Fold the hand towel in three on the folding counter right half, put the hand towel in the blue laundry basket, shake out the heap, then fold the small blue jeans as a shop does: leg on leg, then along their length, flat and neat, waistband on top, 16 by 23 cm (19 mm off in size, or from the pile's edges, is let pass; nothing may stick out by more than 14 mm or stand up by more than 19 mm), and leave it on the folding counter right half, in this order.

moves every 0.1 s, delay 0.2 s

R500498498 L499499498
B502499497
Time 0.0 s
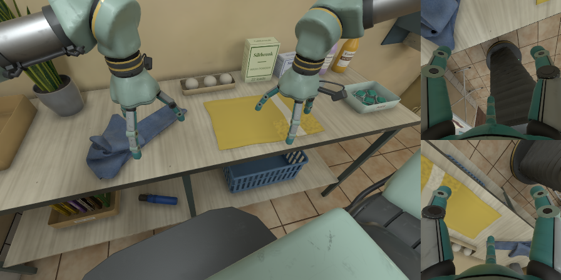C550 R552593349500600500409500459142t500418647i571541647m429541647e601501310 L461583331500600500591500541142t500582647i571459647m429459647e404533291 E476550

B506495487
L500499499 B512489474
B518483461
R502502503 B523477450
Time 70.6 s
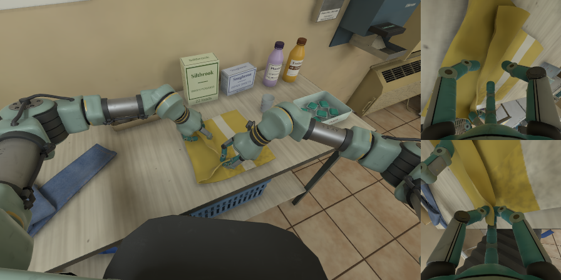C550 R512634339446584503563542435000t500491647i506505647m496505647e603583300 L491636371538588530504467594046t500531647i527485647m474484647e407572320 E505550

L509501503
L510500504
L511499504
L511499505
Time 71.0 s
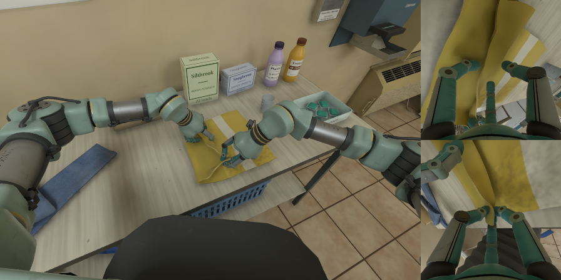C550 R512634339446584503563542435000t500491647i506505647m496505647e604583300 L493638372538588530504467594046t500531647i527485647m474484647e409574321 E505550

L510499505
L509499505
L507498503
L504498501501500500500
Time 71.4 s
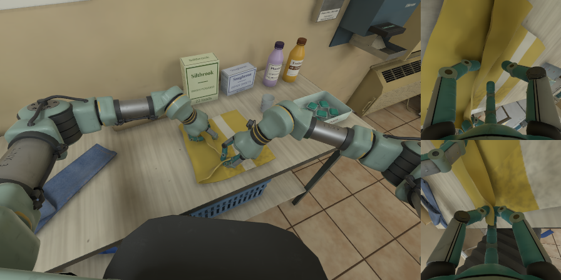C550 R512634339446584503563542435000t500491647i506505647m496505647e604583300 L496638374538588530504467594046t500531647i527485647m474484647e413574322 E505550

hold
hold
hold
hold
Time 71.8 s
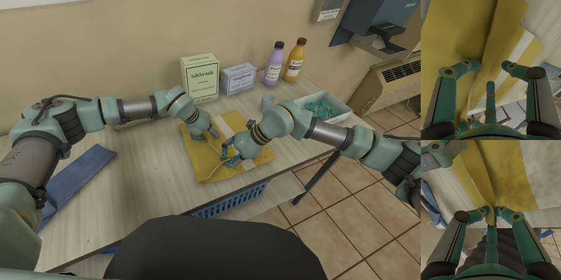C550 R512634339446584503563542435000t500491647i506505647m496505647e604583300 L498638375538588530504466594046t500531647i527485647m474484647e415574323 E505550

hold
hold
R499499499
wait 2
L501499500
L503499502
L505499503
L506499503
L506499503
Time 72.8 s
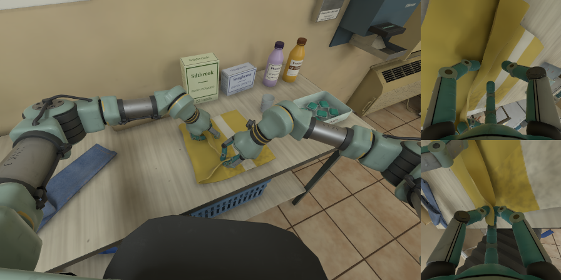C550 R512634339446584503563542435000t500491647i506505647m496505647e603583300 L498638375538588530504466594046t500531647i527485647m474484647e415574323 E505550

L505499503
L503498505
L500498507
L498498508
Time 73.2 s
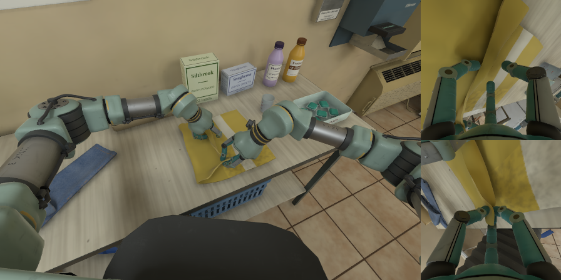C550 R512634339446584503563542435000t500491647i506505647m496505647e603583300 L500639376538588530504466594046t500531647i527485647m474484647e417574324 E505550

L496498508
L496498509
L496498509
L496498509
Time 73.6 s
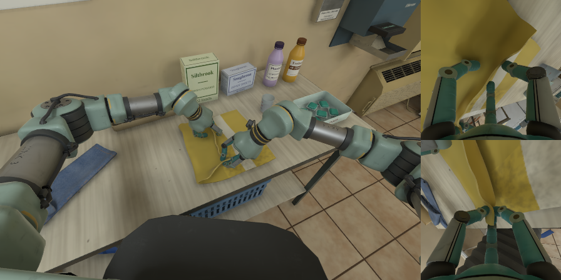C550 R512634339446584503563542435000t500491647i506505647m496505647e603583300 L500639379538588530504466594046t500531647i527485647m474484647e419574324 E505550

L496498509
L496497509
L496498508
L497498505
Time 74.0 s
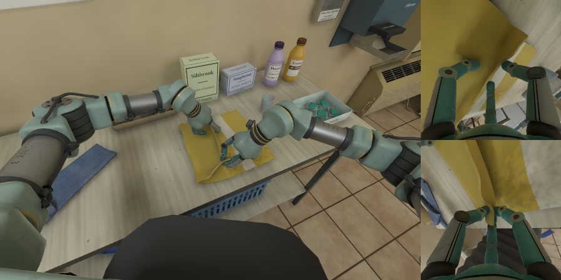C550 R512634339446584503563542435000t500491647i506505647m496505647e603583300 L499638382538588530504466594046t500531647i527485647m474484647e419574324 E505550

hold
hold
hold
L499499502498500504500
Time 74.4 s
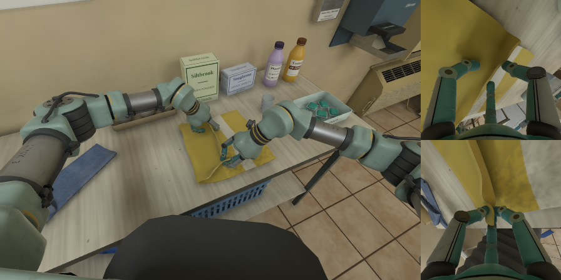C550 R512634339446584503563542435000t500491647i506505647m496505647e603583300 L498638385538588530504466594046t500531647i527485647m474484647e420574325 E505550

L498500506497500509500
L497501509495499512500
L497501510495499513500
L496501510494499514500
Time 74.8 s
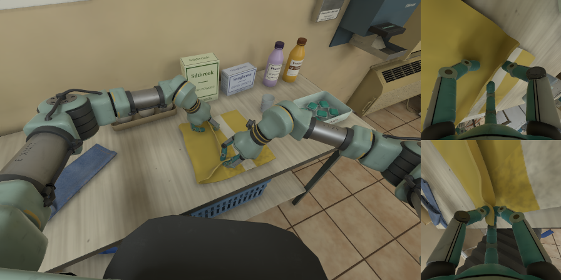C550 R512634339446584503563542435000t500491647i506505647m496505647e604583300 L497639386533590528506468595046t500531647i527485647m474484647e422573326 E505550

L496501509495499513500
L497500506496499510500
hold
hold
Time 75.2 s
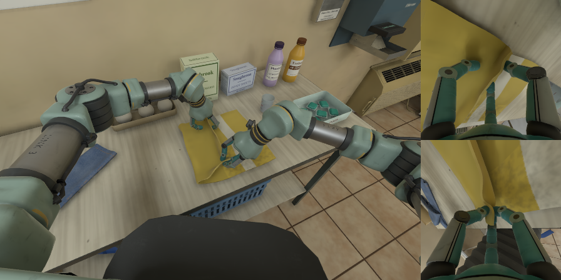C550 R512634339446584503563542435000t500491647i506505647m496505647e603583300 L495640389520595523509475596046t500531647i527485647m474484647e432568328 E505550

hold
hold
hold
hold
L499498498
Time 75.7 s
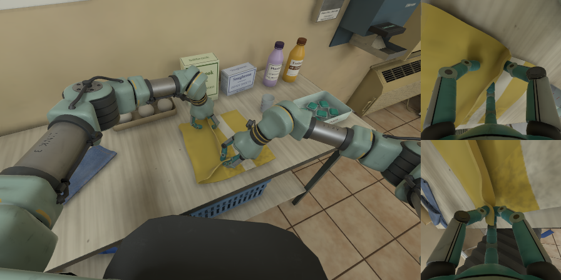C550 R512634339446584503563542435000t500491647i506505647m496505647e603583300 L495640390516596522509477597046t500531647i527485647m474484647e436567329 E505550

hold
hold
hold
L499498499
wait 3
L499499499500500501500t500495500i495503500m504503500
L499499499500500502500
L499499500499500503500t500495500m504503500
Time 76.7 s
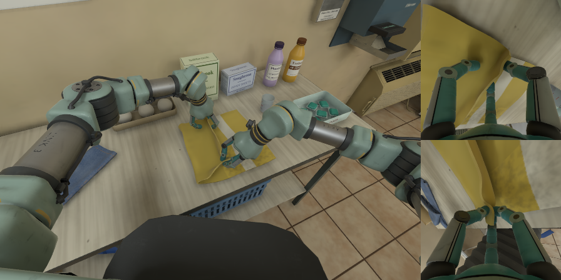C550 R512634339446584503563542435000t500491647i506505647m496505647e603583300 L495640390516596522509477597045t500531647i527485647m474484647e435567329 E505550

L499499500499500503500t500495500i495503500m505503500
L499500500499500503500t500495500i495503500m505503500
L499500500499500504500t500495500i495503500m505503500
L499500500499500504500t500495500i495503500m505503500
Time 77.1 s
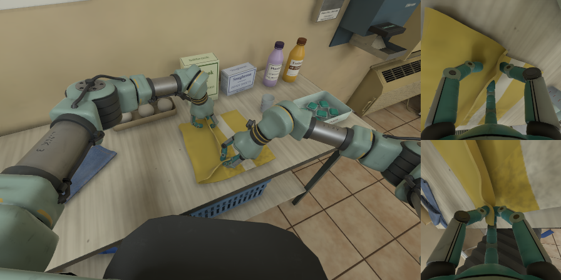C550 R512634339446584503563542435000t500491647i506505647m496505647e603583300 L495640390514597521509478597032t500524647i521488647m479488647e437567329 E505550

L499499500498499504500t500495500i495503500m505503500
L499500500t500495500i495503500m505503500
L499499500499500503500t500495500i495503500m505503500
L498499499499500502500t500495500i495503500m505503500
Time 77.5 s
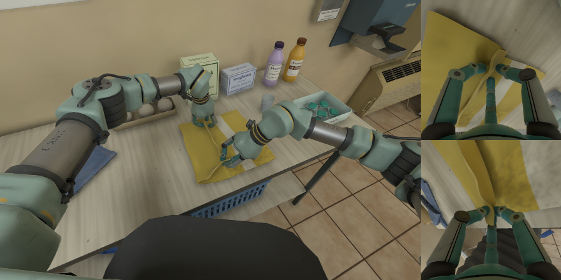C550 R512634339446584503563542435000t500491647i506505647m496505647e603583300 L494640391509598519510480597020t500518647i515491647m484491647e440566330 E505550

L499499499t500495500i495503500m505503500
Lt500495500i494503500m505503500
Lt500494499i494503499m506503499
Lt500493500i493504499m507504499
